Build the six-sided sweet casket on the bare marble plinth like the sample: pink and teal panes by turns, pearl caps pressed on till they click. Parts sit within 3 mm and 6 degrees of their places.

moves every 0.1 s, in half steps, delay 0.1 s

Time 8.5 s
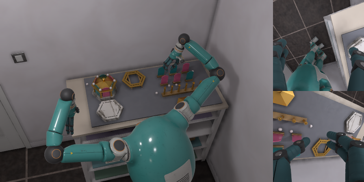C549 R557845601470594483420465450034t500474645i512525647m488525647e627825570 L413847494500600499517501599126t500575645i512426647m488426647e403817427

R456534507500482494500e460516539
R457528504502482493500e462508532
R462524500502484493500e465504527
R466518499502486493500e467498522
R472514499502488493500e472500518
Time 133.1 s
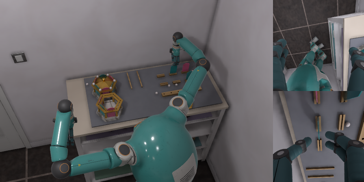C549 R576880655500600499523499403028t500477646i512522647m488522647e608826588 L413846476500600500500500600126t500575645i512426647m488426647e414817407

hold
hold
R497512497t500505500i500494500m500495500
R496526493496500499500
R496534493t500505500i500494500m500495500
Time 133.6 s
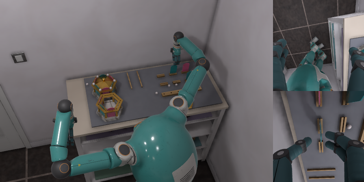C549 R576881656500600500523500403026t500478646i512521647m488521647e608825588 L412846476500600499500501600126t500575645i512426647m488426647e414817407

R496534495497498499500t500505500i500494500m500495500
R499528496t500505500i500494500m500495500
R501520497t500505500i500494500m500495500
R502510499t500505500i500494500m500495500
Rt500505500i500494500m500495500
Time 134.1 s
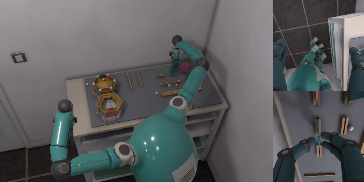C549 R575889654501600497524497403010t500486646i512512647m488513647e608827589 L412846476500600499500501600126t500575645i512426647m488426647e414817407

Rt500505500i500494500m500494500
Rt500505500m500494500
Rt500502499i500497498m500499499
Rt500506497i500494497m500497498
Rt500511494i500490495m500493496
Rt500513494i500488495m500491496
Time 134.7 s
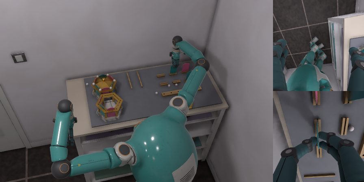C549 R576889654501600498524497403000t500491646i512507647m488508646e608827589 L412846476500600499500501600126t500575645i512426647m488426647e414817407

R500496500t500512494
R498478501t500512494
R496460501
R487462494
R474472486
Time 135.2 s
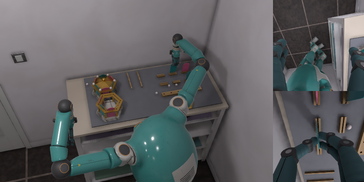C549 R575883654501600498523497403000t500492645i512506647m488507646e608826589 L413846476500600499500501600126t500575645i512426647m488426647e414817407

R451478472
R430482460498500501500
R416482452
R411482448
R408482447
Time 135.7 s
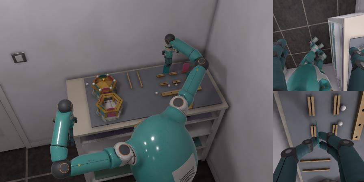C549 R558878645501600497524497403000t500492645i512506647m488507646e607825589 L412846476500600499500501600126t500575645i512426647m488426647e414817407

R406482447498500501500e468488513
R408484447
R408482447
R408482447498502501500
R408482447
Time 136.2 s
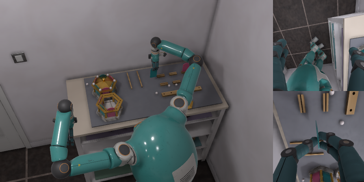C549 R533873630501600497523497403000t500492645i512506647m488507646e598822593 L412846476500600499500501600126t500575645i512426647m488426647e414817408

R409482449498500501500
R409482449
R408482447498500501500e430482511
R409482449
R409482449
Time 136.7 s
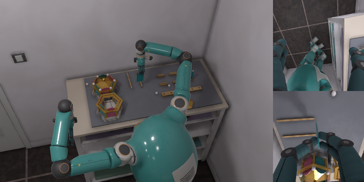C549 R508867615501600496523496403000t500492645i512506647m488507646e581820597 L412846476500600499500501600126t500575645i512426647m488426647e414817407

R408484447497500499500
R408480447
R409482449
R409482449
R409482449
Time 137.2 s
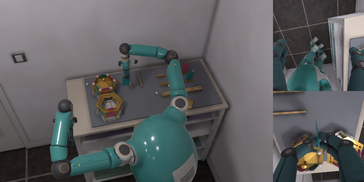C549 R483863600502600495523495403000t500492645i512506647m488507646e558817597 L412846476500600499500501600126t500575645i512426647m488426647e414817407

R408484447
R411488448e413488466
R416492452e420488462
R425498458
R445506470499500503500
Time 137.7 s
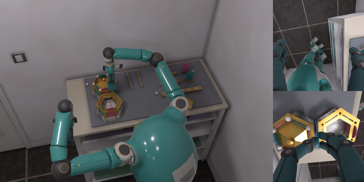C549 R459859586502600495523495403000t500492645i512506647m488507646e533814589 L412847476500600499500501600126t500575645i512426647m488426647e414817408

R468512481
R487510494
hold
R500500500
hold
R501500497
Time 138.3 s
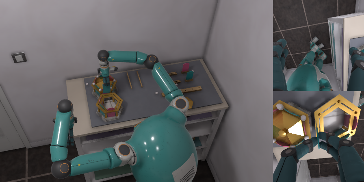C549 R452861583501600495523495403000t500492645i512506647m488507646e526815585 L413846476500600499500501600126t500575645i512426647m488426647e414817408

R506504492499506498500
R509510484497510497500
R508512487497506497500
R505512496
R500516500
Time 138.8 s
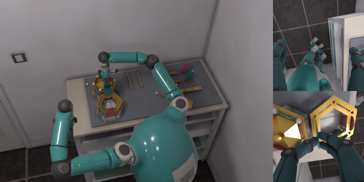C549 R454863580503600493518493402000t500492645i512506647m488507646e526815586 L413846476500600499500501600126t500575645i512426647m488426647e414817408

R500520500
R500514500
hold
hold
R500524500
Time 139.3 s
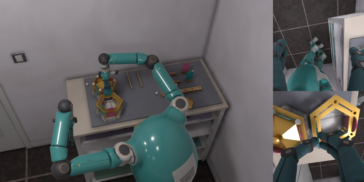C549 R454866580503600493518493402000t500492645i512506647m488507646e527817587 L412846476500600499500501600126t500575645i512426647m488426647e414817408

R502548499i500488494m500492497
R503562501
R501560502
R500548500
R499534498
